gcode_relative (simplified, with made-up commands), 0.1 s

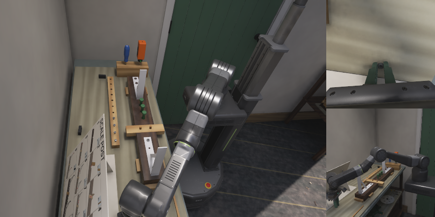R 561 565 24, 0 0 -100, -26 96 0, 14. Base. Camera 645 829 871, -27 -67 -69, -96 21 17

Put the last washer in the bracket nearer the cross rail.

G91 G1 X-0.8 Y-3.1 Z10.1 A0.0 B0.0 C-0.5 S0.0
